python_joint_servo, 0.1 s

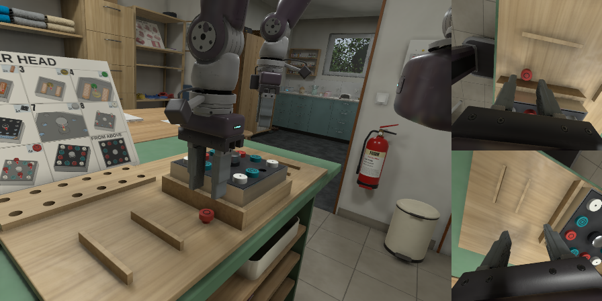R joints -16 28 35 87 1 29 -20, 444 -75 153, 1 1 -100, -58 81 0, 60. L joints 8 26 47 97 2 10 -99, 368 230 82, -1 -1 -100, 100 1 -1, 38. Torso joints 850. Base. Camera 121 534 262, 56 -78 -28, -80 -60 9
right.servo_j([-0.284, 0.484, 0.617, 1.521, 0.012, 0.510, -0.350])
right.gripper.move(0.060)
left.servo_j([0.134, 0.462, 0.814, 1.701, 0.039, 0.174, -1.733])
left.gripper.move(0.038)
torso.move(0.850)
base.move(0.000, 0.000, 0.000)

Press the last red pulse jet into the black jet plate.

right.servo_j([-0.285, 0.482, 0.618, 1.523, 0.010, 0.508, -0.348])
left.servo_j([0.132, 0.485, 0.823, 1.688, 0.021, 0.153, -1.713])
